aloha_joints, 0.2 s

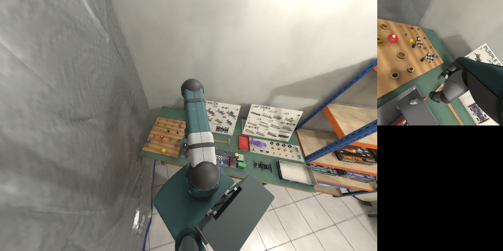R joints 34 65 123 -45 -2, 419 -222 137, -1 -1 -100, 84 -54 0, 25, tips 15 19 124, 15 74 125, 7 44 74. Torso joints 910. Base. Camera -4 125 1053, 45 -38 -81, -65 -76 0
[0.588, 1.138, 2.148, -0.787, -0.029, 0.26, 0.015, 0.019, 0.124, 0.015, 0.074, 0.125, 0.007, 0.044, 0.074, 0.910, 0.000, 0.000, 0.000]

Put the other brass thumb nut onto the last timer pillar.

[0.440, 1.159, 2.071, -0.739, -0.030, 0.26, 0.016, 0.019, 0.124, 0.015, 0.074, 0.125, 0.007, 0.044, 0.074, 0.910, 0.000, 0.000, -0.001]
